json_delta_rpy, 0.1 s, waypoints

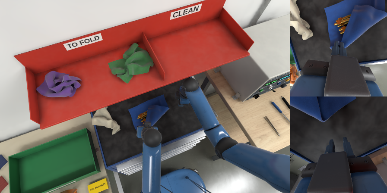R 566 -177 48, 8 0 -100, 91 -42 7, 30. L 485 86 92, 46 0 -89, -34 -92 -18, 5. Base. Camera 238 157 991, 42 -14 -90, -37 -93 -2

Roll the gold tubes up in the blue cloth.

{"right": {"position": {"x": -11.1, "y": 1.7, "z": -0.6}, "rotation": {"roll": -0.5, "pitch": 2.6, "yaw": 14.2}}, "left": {"position": {"x": -30.9, "y": 0.7, "z": -28.6}, "rotation": {"roll": 3.1, "pitch": 1.1, "yaw": -6.1}, "grip": 0.07}}
